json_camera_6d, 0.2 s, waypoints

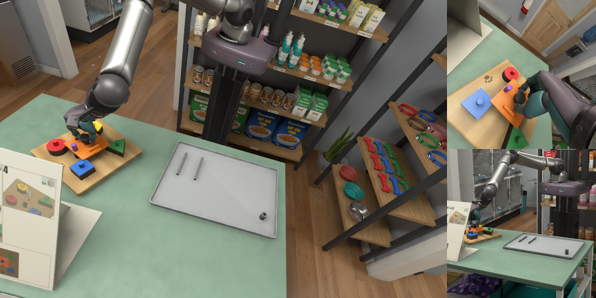R -419 -34 680, -21 67 72, -93 -37 8, 13, tips 13 27 125, 18 66 125, 7 45 69, -10 42 62, -22 40 55. Base. Camera 633, 21 -66 -72
{"arm": {"position": [-0.419, -0.034, 0.680], "rotation": [-0.315, 0.648, -0.693, -0.926, -0.370, 0.076], "gripper": 0.013, "thumb": [0.013, 0.027, 0.125], "index": [0.018, 0.066, 0.125], "middle": [0.007, 0.045, 0.069], "ring": [-0.010, 0.042, 0.062], "little": [-0.022, 0.040, 0.055]}, "base": [0.000, 0.000, 0.000]}

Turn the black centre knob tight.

{"arm": {"position": [-0.418, -0.034, 0.680], "rotation": [-0.316, 0.648, -0.693, -0.926, -0.369, 0.077], "gripper": 0.000, "thumb": [0.018, 0.027, 0.125], "index": [0.015, 0.067, 0.125], "middle": [0.007, 0.045, 0.069], "ring": [-0.010, 0.042, 0.062], "little": [-0.021, 0.040, 0.055]}, "base": [0.000, 0.000, 0.000]}
